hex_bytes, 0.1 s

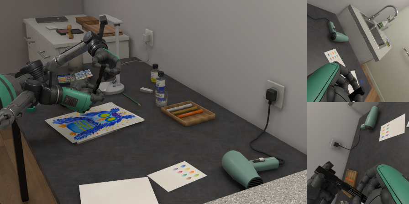R -178 462 1248, 46 0 89, 80 44 -41, 1, tips 18 34 106, 19 56 108, 6 45 63, -10 43 56, -22 42 51. L -157 389 1214, -26 11 -96, -92 -35 21, 2, tips 18 -34 106, 18 -57 108, 6 -45 63, -10 -43 56, -22 -42 51. Camera 666, 0 38 93, 100 -1 0

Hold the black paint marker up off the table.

80A7F88028647F6807FFF8008008008008008008008008008008008008008008007F980680179A80A809FFF800800800800800800800800800800800800800800800
